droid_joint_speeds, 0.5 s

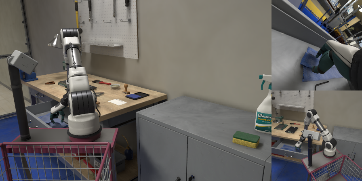R joints -23 39 2 128 -84 -35 1, 645 197 54, 19 8 -98, -30 95 2, 22, tips 14 21 124, 16 73 125, 6 43 74, -10 41 66. Camera -821 -439 684, 96 6 -28, 6 -100 -3

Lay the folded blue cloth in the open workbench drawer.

[0.01, 0.11, 0.00, -0.03, 0.11, -0.02, -0.15, 0.77, 0.000, 0.000, 0.000, 0.000, 0.000, 0.000, 0.000, 0.000, 0.000, 0.000, 0.000, 0.000]
